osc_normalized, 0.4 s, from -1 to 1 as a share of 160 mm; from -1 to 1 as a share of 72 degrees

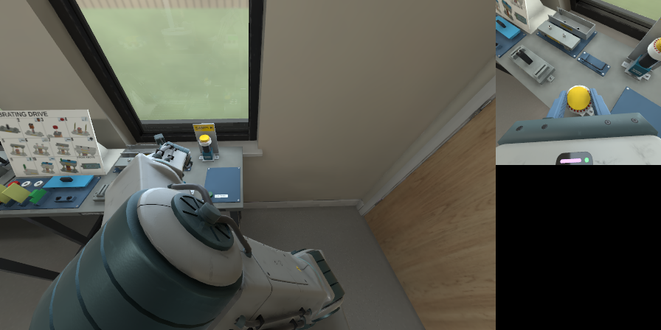R 436 409 943, 49 41 -77, 63 -77 -1, 44. Base. Camera 4 146 1420, 69 -5 -73, -7 -100 0

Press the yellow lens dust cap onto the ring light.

[-0.003, 0.002, 0.012, -0.001, -0.004, 0.002, -0.10, 0.000, 0.000, 0.000]
